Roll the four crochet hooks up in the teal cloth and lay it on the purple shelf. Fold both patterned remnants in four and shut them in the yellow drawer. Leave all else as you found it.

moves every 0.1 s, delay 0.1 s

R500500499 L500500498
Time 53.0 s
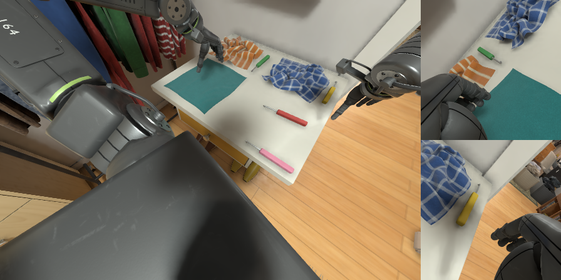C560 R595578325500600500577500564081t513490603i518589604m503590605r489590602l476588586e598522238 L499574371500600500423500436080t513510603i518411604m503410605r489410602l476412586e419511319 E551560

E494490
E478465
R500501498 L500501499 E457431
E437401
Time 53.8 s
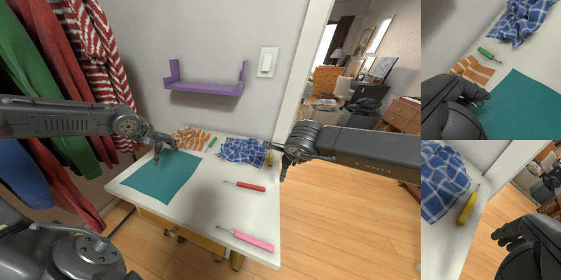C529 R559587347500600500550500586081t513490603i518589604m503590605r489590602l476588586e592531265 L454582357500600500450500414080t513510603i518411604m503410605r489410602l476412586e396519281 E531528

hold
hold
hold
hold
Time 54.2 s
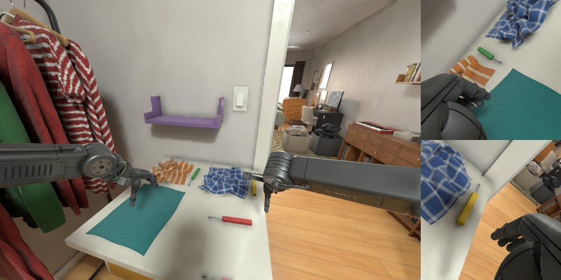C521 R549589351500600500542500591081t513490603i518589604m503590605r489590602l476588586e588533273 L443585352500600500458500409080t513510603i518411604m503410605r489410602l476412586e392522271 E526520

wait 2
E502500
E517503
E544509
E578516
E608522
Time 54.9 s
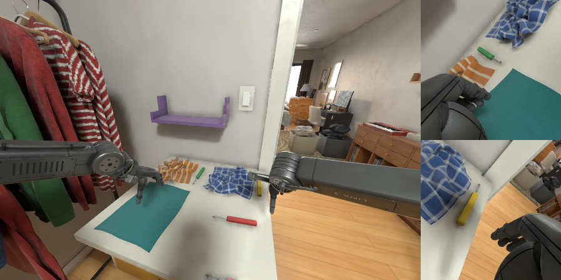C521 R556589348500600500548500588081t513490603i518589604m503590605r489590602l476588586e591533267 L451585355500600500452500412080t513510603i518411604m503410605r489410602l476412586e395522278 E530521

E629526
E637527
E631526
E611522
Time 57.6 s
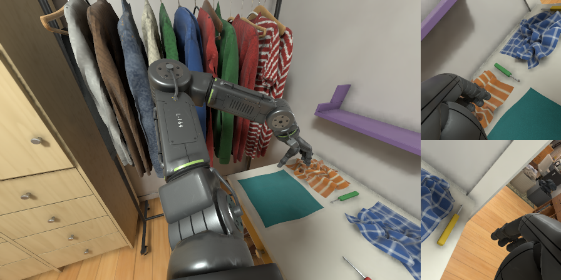C532 R627584257500600500599500514081t513490603i518589604m503590605r489590602l476588586e583529181 L570580346500600500401500486080t513510603i518411604m503410605r489410602l476412586e474518345 E583532

hold
hold
hold
hold
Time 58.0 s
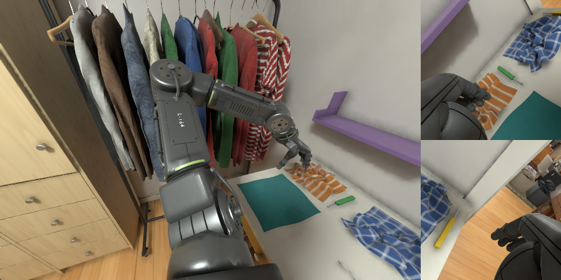C532 R627586257500600500599500513081t513490603i518589604m503590605r489590602l476588586e583530181 L570582346500600500401500486080t513510603i518411604m503410605r489410602l476412586e475518345 E583532

R499499499
E491501
E469504
E439509
E407514
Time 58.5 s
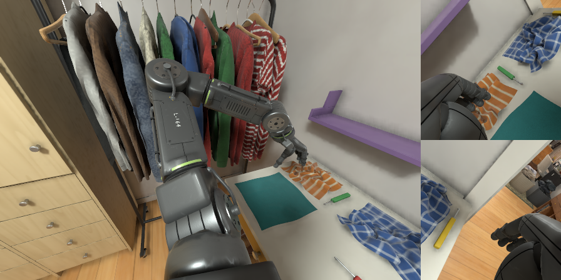C532 R626586262500600500598500517081t513490603i518589604m503590605r489590602l476588586e585530184 L565581349500600500402500482080t513510603i518411604m503410605r489410602l476412586e470518344 E581532

E379518
L500500498 E358521
E348523
E348523
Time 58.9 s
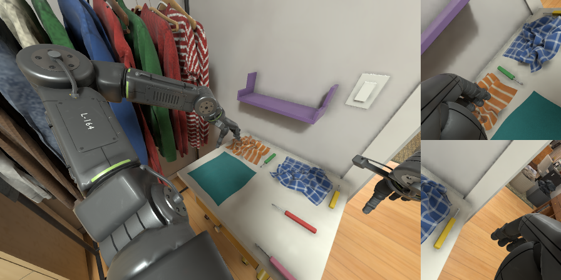C536 R599584316500600500580500560081t513490603i518589604m503590605r489590602l476588586e598528228 L505580366500600500420500440080t513510603i518411604m503410605r489410602l476412586e423517319 E554536

E358521
E378518
E406514
E440509
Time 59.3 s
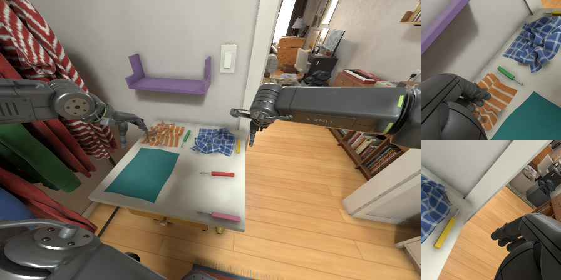C542 R524583361500600500524500597081t513490603i518589604m503590605r489590602l476588586e579527292 L420578340500600500476500403080t513510603i518411604m503410605r489410602l476412586e386515251 E514542

hold
hold
hold
hold
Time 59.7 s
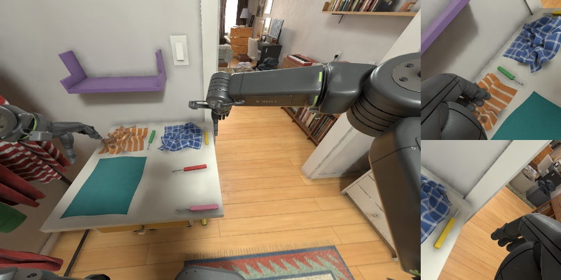C544 R505582363500600500509500600081t513490603i518589604m503590605r489590602l476588586e569526303 L405578327500600500491500400080t513510603i518411604m503410605r489410602l476412586e385515234 E506543

hold
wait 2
B505504506
B514513520
B525524536
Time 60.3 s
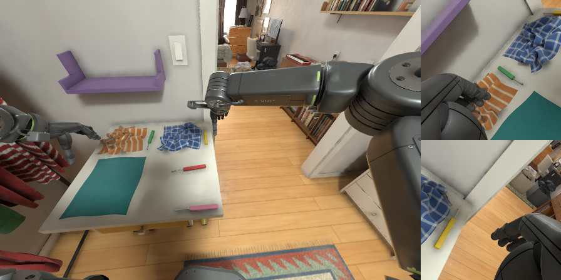C543 R504582363500600500509500600081t513490603i518589604m503590605r489590602l476588586e568526304 L405578327500600500491500400080t513510603i518411604m503410605r489410602l476412586e384515234 E506543

B532532546
B534533548
B530529542
B521520529
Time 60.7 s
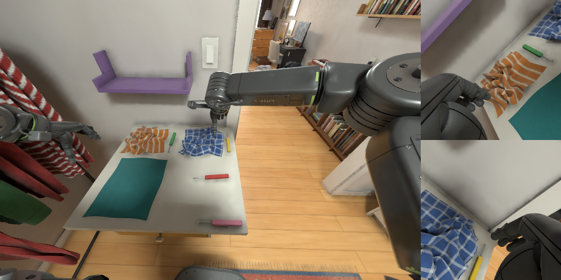C543 R506582364501600500508500600081t513490603i518589604m503590605r489590602l476588586e573527305 L406579328501600500491500400080t513510603i518411604m503410605r489410602l476412586e389514237 E506543

B510508512
hold
hold
hold
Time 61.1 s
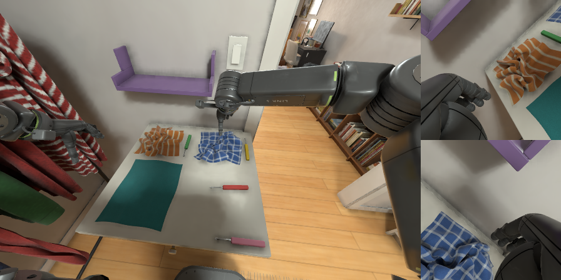C544 R511582361500600500509500600081t513490603i518589604m503590605r489590602l476588586e581525299 L411577325500600500491500400080t513510603i518411604m503410605r489410602l476412586e394511231 E506543

hold
hold
hold
hold
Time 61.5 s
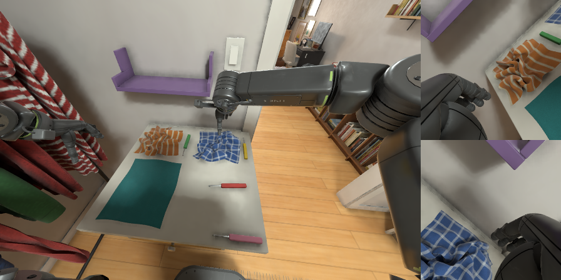C544 R510582362500600499509500600081t513490603i518589604m503590605r489590602l476588586e580525301 L410578326501600500491500400080t513510603i518411604m503410605r489410602l476412586e393512233 E506543

hold
hold
hold
L502501501
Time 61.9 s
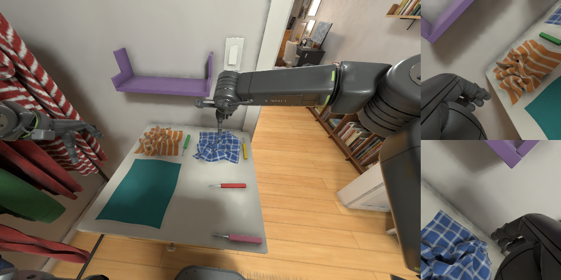C544 R510581362500600500509500600081t513490603i518589604m503590605r489590602l476588586e579525301 L410577326500600500491500400080t513510603i518411604m503410605r489410602l476412586e392511233 E506543

hold
R502500497 L503500499e488519498
Le479535497
L502501499e473549497
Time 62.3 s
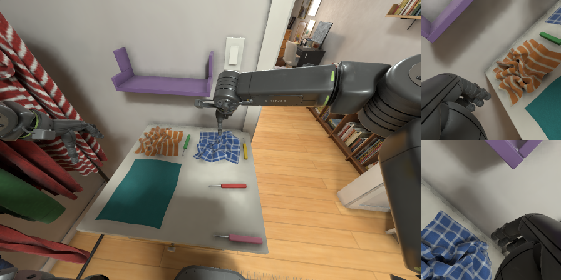C544 R510581362500600500509500600081t513490603i518589604m503590605r489590602l476588586e579525301 L410577326500600500491500400080t513510603i518411604m503410605r489410602l476412586e391514233 E506543

Le472555499
Le476555502
Le481550503
Le486544503
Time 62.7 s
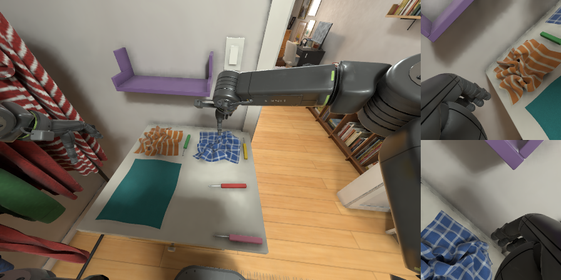C544 R510581362500600500509500600081t513490603i518589604m503590605r489590602l476588586e580525301 L410578326500600500492500400080t513510603i518411604m503410605r489410602l476412586e384528233 E506543

Le490538503
Le493532503
Le495527501
R502501499t500502501i500498501m500498500r500498500l500499501 Lt500498501i500502501m500502500r500502500l500501501e497522501
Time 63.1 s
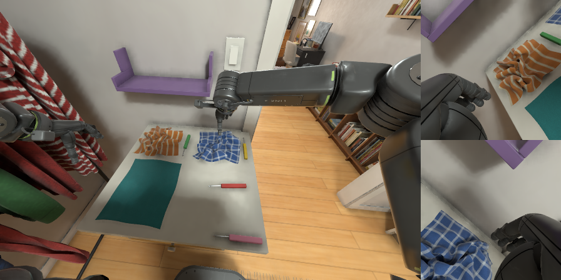C544 R510582362500600500509500600081t513490603i518589604m503590605r489590602l476588586e580525301 L410578326500600500492500400080t513510603i518411604m503410605r489410602l476412586e379545236 E506543

R504503499500503500500t500507501i500493501m500492500r500492500l500495503 L507502502500503501500t500493501i500507501m500508500r500508500l500505503
R507505500501506501500t500511501i500488501m500488500r500488500l500491504 L512504505500507501500t500489501i500512501m500512500r500512500l500509504
R510509500501511501500t500512500i500488500m500488500r500488500l501491504 L518509509501512502500t500488500i500512500m500512500r500512500l501509504
R513512501502515501500t500512500i500489500m500488500r500488500l501492503 L523512512502515502500t500488500i500511500m500512500r500512500l501508503
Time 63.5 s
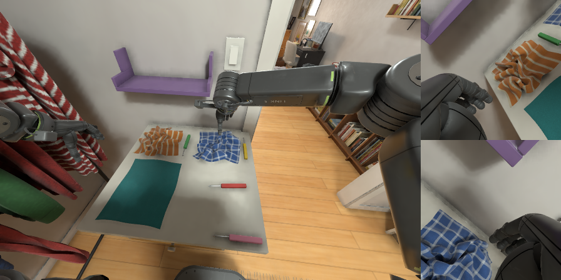C544 R511582362500600500512500599073t513496605i518581606m503582605r490582602l476583588e580525301 L412578327500600500488500401073t513504605i518419606m503418605r490418602l476417588e379549238 E506543

R515514502502517501500t500512500i500489500m500488500r500488500l500491502e475499506 L527514514502517502500t500488500i500511500m500512500r500512500l500509502
R516514502502518501500t500512500i500489500m500488500r500488500l500492501e472494504 L528515515502518502500t500496500i500507500r500508500l500507501
R516513502502518501500t500511500i500496500m500498500r500495500l500493500e472494504 L528515515502519502500t500488500i500505500m500502500r500505500l500507500
R515513501502519501500t499500500i500499500m500499500l500499500 L528515515502519502500t500499500i500501500m500501500r500501500l500501500
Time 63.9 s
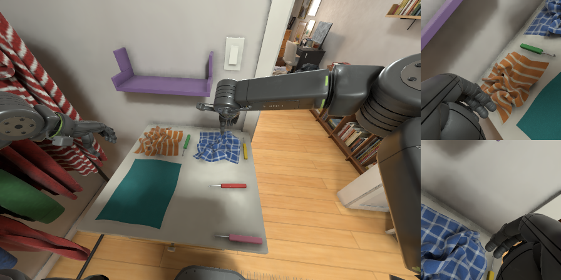C544 R515586363498600502530499595043t513511605i518567606m503567605r490567602l477571592e578525301 L419583332497600503470502405046t513490605i518432605m503432605r490432602l477429592e378551245 E506543

R516514502502519501500t500502500i500497500m500497500r500498500l500496500e473500506 L528515514502519502500t500496500i500503500m500504500r500503500l500504500
R516514502502519502500t501513497i500490498m500494499l500496500e471498505 L528515514502519502500t500491498i500507499m500504499
R516514502502518501500t500501500i500498500m500499500r500498500l500499500e471499505 L528515515502519502500t502474493i500515497m500508498
R516514502502518501500t500498500i500501500m500499500l500499500 L529515515502519502500t500498500i500502500m500501500
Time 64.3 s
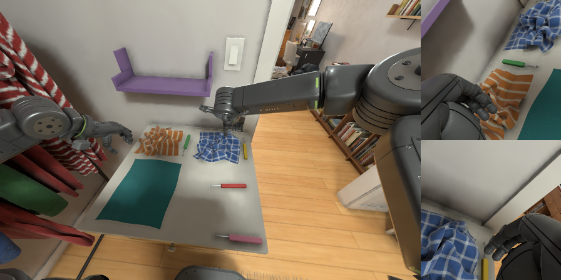C544 R520592364497600505553497585027t513521604i518559605m503563605r490564602l477566592e574523302 L429588338495600507446503416032t513481604i518438605m503436605r490435602l477434592e379555257 E506543

R515514502502518501500l500499500 L528515515502518502500t500508502i500495501
R515514502502519501500e473506507 L528516514503518503500t499514503
R516514501502519501500e470503506 L528516514503518503500
R516514501502518501500e471504506 L528515513502519502500i500499500
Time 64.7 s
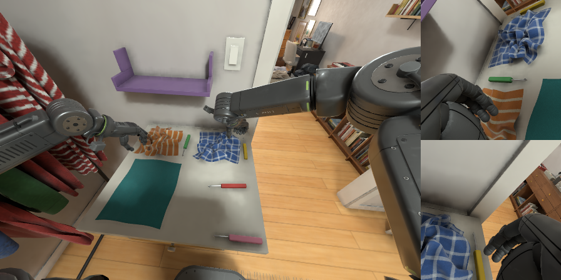C544 R525596365497600507569497573034t512516604i518563605m503563605r490563602l477565592e572525302 L436593343495599510431503428032t513482604i518437605m503437605r490436602l477434592e381558264 E506543

R516514501502518501500e474509507 L527515513502519502500
R515514502502518501500e476513508 L527515514502519502500
R515514502502519501500e477515508 L528515515502519502500
R516514501502518502500e475512507 L528515514502518502500e512508518
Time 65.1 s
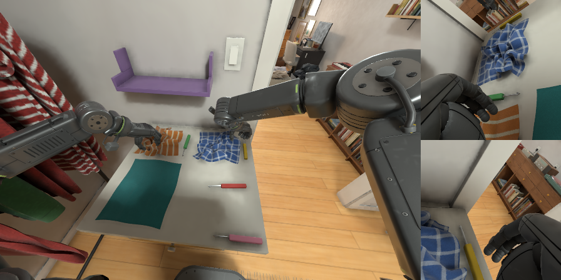C544 R529601366497599510583497556034t512516604i518563605m503563605r490563602l477565592e569526304 L445598348494599514416503445035t513484604i518436605m503437605r490436602l477434592e385562274 E506543

R516514501502518502500e473509506 L527515514503518502500
R516513501502518501500e473510506 L527515514503518503500
R515513501502519501500e475514507 L527515514503519503500
R515514502502519501500e477517507 L527516515502519502500
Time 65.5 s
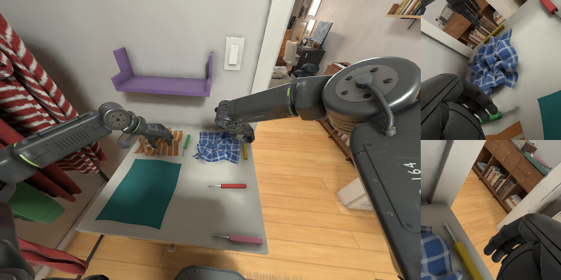C544 R535606367498599513594497533034t512516604i518563605m503563605r490563602l477565592e565529305 L455604355495598518405501468035t513484604i518436605m503437605r490436602l477434592e393566286 E506543

R516514502502518501500e477517507 L526517522502518501500
R516514502502518501500e476516506 L525518531501518501500
R515514501502518501500e475515505 L525520539501517501500
R515514501502518501500e474516505 L524520541500517500500
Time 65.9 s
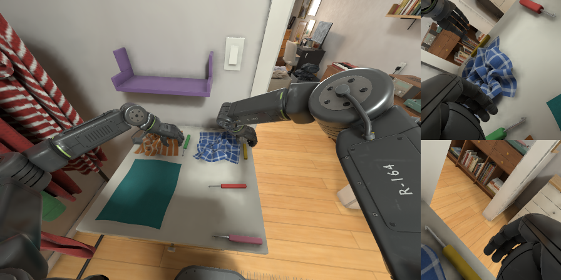C544 R540611369500599516599499511034t512516604i518563605m503563605r490563602l477565592e562533306 L463610364498598520401500490035t513484604i518436605m503437605r490436602l477434592e404570297 E506543

R513511501502516501500e475514504 L521518536500515500500
R511509500501512501500e476513504 L517513528501512500500
R507505499501507501500 L511508516
hold
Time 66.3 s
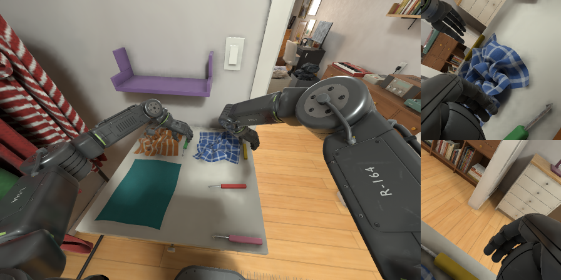C544 R543614369501599517600500493034t512516604i518563605m503563605r490563602l477565592e560535307 L470616376502598520400500507035t513484604i518436605m503437605r490436602l477434592e417573306 E506543

hold
L501500499
hold
hold
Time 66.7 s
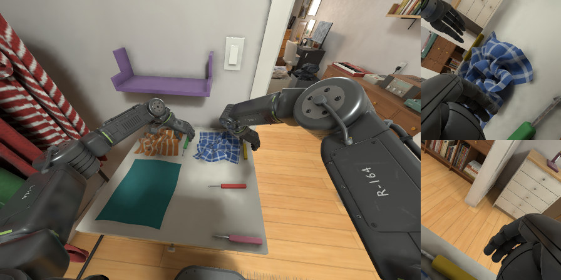C544 R544614369501598517600500492034t512516604i518563605m503563605r490563602l477565592e560535307 L470616377502598521400500508035t513484604i518436605m503437605r490436602l477434592e417573307 E506543

R503508502499500500500t500501500r500498500l500498500 L501505505497500501500t500498500i500501500r500502500l500502500
R503515506t501510499i500495500m500498500 L501510511494500501500t501490498i500505499m500502499
R504522510t500502500i500498500 L502517517491500501500t500496500i500502500m500501500r500502500
R505526510499500500500t501509498i500495499m500497499 L502521519490500501500t501489498i500506499m500504500
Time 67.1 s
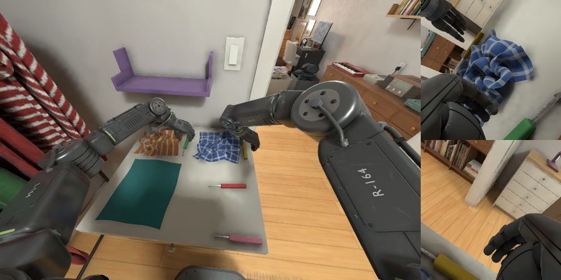C544 R544616371501599517600500492032t513518604i518562605m503562605r490562602l477563592e559538308 L470617380501598518400500508032t513482604i518438605m503437605r490437602l477435592e421573309 E506543

R504523506t500497501i500501500m500499500 L503521512493500501500t499505501i500499501m500501501
R503519502 L502517504
R502513499m500501501 L501513499t499507501m500499500
R501509498e487518501 L500509498i500499500
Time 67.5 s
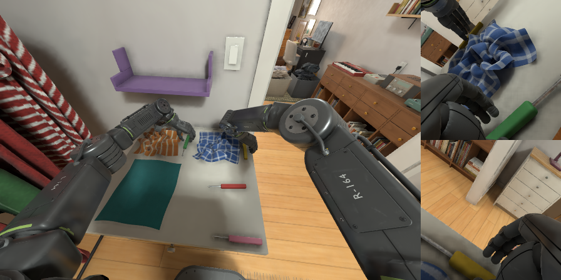C544 R544624373501599515600500491027t513520604i518560605m503560605r490561602l477563592e556546309 L470625384501600508400500509028t513480604i518439606m503439605r490438602l477436592e433574313 E506543

hold
hold
hold
R502501498
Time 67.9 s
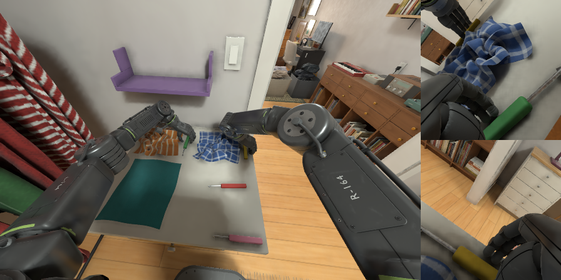C544 R544626374501599515600500492030t513518605i518561605m503560605r490561602l477563592e557548309 L470626385501600509400500508031t512483604i518439605m503439605r490438602l477436592e434574314 E506543

Li500499500
Rm500501500
Rt500506500i500496500m500495500r500495500l500495500 Lt500495500i500505500m500505500r500505500l500505500
hold
R502501498t500506500i500495500m500495500r500495500l500495500 L501501497t500495500i500505500m500505500r500505500l500505500
Rt500505500i500495500m500495500r500494500l500495500 Lt500496500i500506500m500505500r500505500l500505500
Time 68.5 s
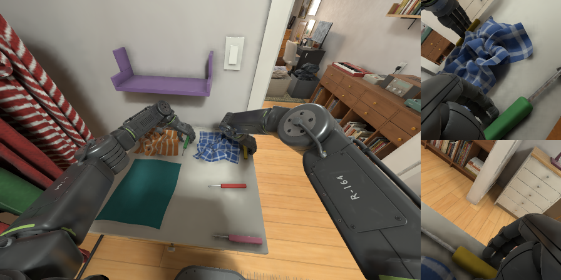C544 R545626374501599516600500492023t513522605i518558605m504557605r490558602l477559592e557548309 L470626385501600509400500508025t512479604i518441606m503442605r490441602l477440592e434574314 E506543

Rt500505500i500495500m500495500r500495500l500495500 Lt500496500i500506500m500505500r500505500l500505500
Rt500506500i500495500m500495500r500494500l500495500 Lt500496500i500507500m500505500r500505500l500505500
Rt499502500i500495500m500495500r500494500l500495500 Lt500496500i500507499m500505500r500505500l500505500
Rt500505498i500498499m500500499l500495500 Lt500498500i500508499m500503500r500505500l500505500
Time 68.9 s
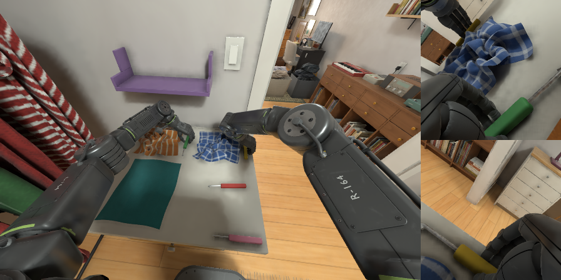C544 R545626374501599516600500492013t513526605i518552606m504552605r490551603l477553592e557548310 L470626385501600509400500508015t512475605i518447606m503448605r490448602l477446592e434574314 E506543

Rt500512496i500496498m500499499r500498499 Li500503500m500501500r500506500l500506500
Rt501518494i500495498m500498499r500498499 Lt501492498i500504499m500501499r500504500l500505500
Rt501517494i500493498m500497499 Lt501486496i499506498m500502499r500502499
Ri499492498 Lt501482494i499508496m500503498r500503499
